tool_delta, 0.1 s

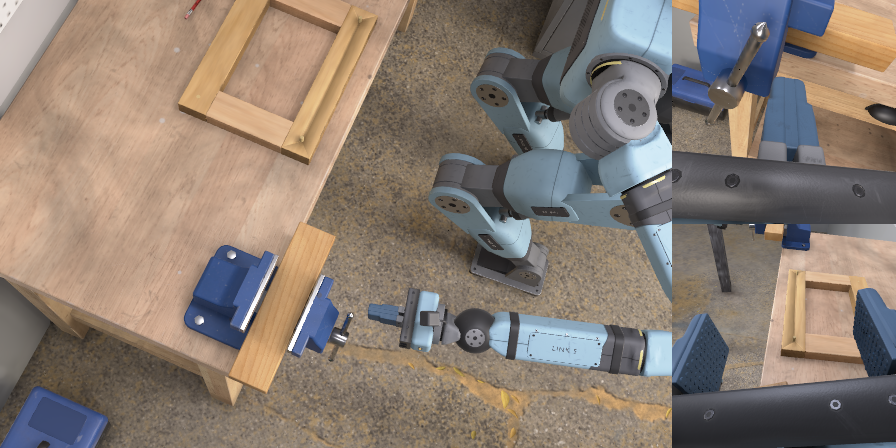R 290 1131 1140, -33 8 -94, -92 -26 30, 94. L 191 1350 322, -97 15 20, 20 -1 98, 0. Camera 1442, 8 94 34, 100 -9 0

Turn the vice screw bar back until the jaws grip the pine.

L484494501494501502501
